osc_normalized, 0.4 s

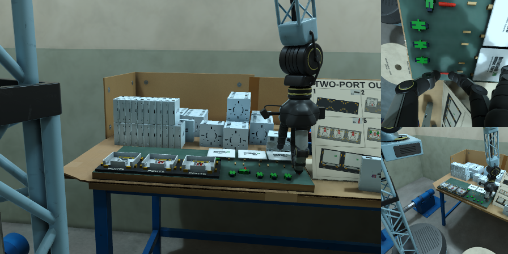R 671 -257 49, 2 -4 -100, 93 36 1, 17, tips 0 -22 176, 30 125 157, 0 19 178, -30 124 157. Base. Camera -257 -421 339, 86 46 -21, 47 -88 1

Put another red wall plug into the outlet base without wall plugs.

[0.000, -0.002, -0.005, 0.000, 0.000, 0.000, 0.88, 0.000, 0.022, -0.001, 0.000, 0.000, 0.000, 0.000, -0.034, -0.001, 0.000, 0.000, 0.000, 0.000, 0.000, 0.000]
